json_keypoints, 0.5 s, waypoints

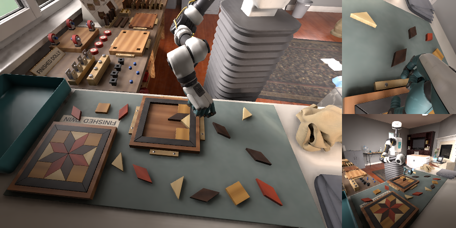R 485 -380 46, 0 -1 -100, 72 69 0, 22, tips 16 21 107, 17 73 108, 6 44 72, -10 41 63, -21 40 57. Base. Camera 886 -529 538, -63 6 -77, 8 100 1
{"arm": {"points": [484.9, -378.7, 166.4, 470.0, -394.1, 46.4, 500.5, -364.9, 46.3], "thumb": [16.5, 21.1, 106.7], "index": [16.5, 72.9, 107.5], "middle": [6.3, 43.7, 71.9], "ring": [-10.0, 41.0, 63.2], "little": [-21.3, 39.5, 57.1]}, "base": [0.0, 0.0, 0.000]}

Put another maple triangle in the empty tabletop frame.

{"arm": {"points": [482.6, -195.4, 164.3, 473.7, -214.6, 44.3, 492.2, -176.5, 44.3], "thumb": [16.4, 21.1, 106.7], "index": [16.0, 72.9, 107.5], "middle": [6.3, 43.8, 73.5], "ring": [-9.9, 40.0, 65.9], "little": [-21.4, 39.5, 59.4]}, "base": [0.0, -0.1, 0.000]}
